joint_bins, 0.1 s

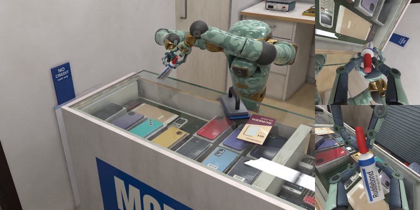R joints 90 77 -68 132 62 -36 105, 440 -151 135, 79 54 -30, 61 -70 36, 24, tips 0 -17 96, 0 17 97. L joints 114 9 -77 73 -68 73 -2, 443 -127 162, 6 -60 -80, 33 -74 59, 10, tips 0 10 96, 0 -10 96. Torso joints 270. Camera 1450 636 652, -67 -57 -48, -63 77 -4

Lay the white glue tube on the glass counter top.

128 128 128 128 128 128 128 28 128 128 128 128 128 128 128 127 128 126 128 129 127 0 128 128 128 128 128 128 128
